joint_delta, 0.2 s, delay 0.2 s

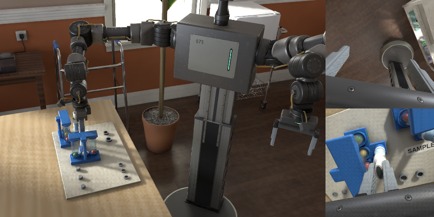R joints 90 68 -111 102 -69 -5 -8, 428 -497 147, 1 -1 -100, -76 -65 0, 13. L joints -42 137 38 108 -66 27 145, 486 395 378, 0 0 -100, 0 -100 0, 110. Torso joints 902. Base. Camera 1552 354 1091, -79 -32 -52, -39 92 4

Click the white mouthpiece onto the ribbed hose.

R507504505511486504507494 L503499500501499501499500 B500500500
